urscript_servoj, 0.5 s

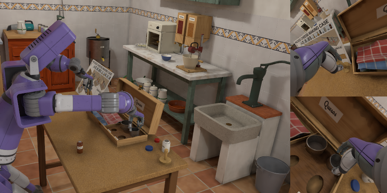R joints 122 27 -114 81 67 -41 52, 646 -67 70, 0 0 -100, 95 31 0, 60, tips 15 9 124, 24 84 125, 6 84 125, -10 41 66. L joints 119 79 -90 113 58 -72 62, 513 392 166, 0 1 -100, -91 -41 0, 13, tips 16 -32 124, 22 -60 125, 4 -58 125, -13 -54 122. Torso joints 412. Base. Camera -147 -1449 877, 49 80 -35, 87 -49 8
servoj([2.1236, 0.4640, -1.9824, 1.4050, 1.1662, -0.7212, 0.9135]) # right
rq_move(95) # right
set_thumb([0.015, 0.009, 0.124]) # right
set_index([0.024, 0.084, 0.125]) # right
set_middle([0.006, 0.084, 0.125]) # right
set_ring([-0.010, 0.041, 0.066]) # right
servoj([2.0717, 1.3871, -1.5696, 1.9660, 1.0138, -1.2592, 1.0906]) # left
rq_move(222) # left
set_thumb([0.016, -0.032, 0.124]) # left
set_index([0.022, -0.060, 0.125]) # left
set_middle([0.004, -0.058, 0.125]) # left
set_ring([-0.013, -0.054, 0.122]) # left
set_torso([0.412])
set_base([0.000, 0.000, 0.0000])

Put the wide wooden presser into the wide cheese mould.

servoj([2.2553, 0.6334, -1.9904, 1.6041, 1.1755, -0.8302, 0.9917]) # right
rq_move(93) # right
servoj([2.0636, 1.2395, -1.5525, 1.9889, 1.0006, -1.3052, 1.1497]) # left
rq_move(254) # left
set_thumb([0.017, -0.050, 0.118]) # left
set_index([0.020, -0.048, 0.120]) # left
set_middle([0.004, -0.051, 0.122]) # left
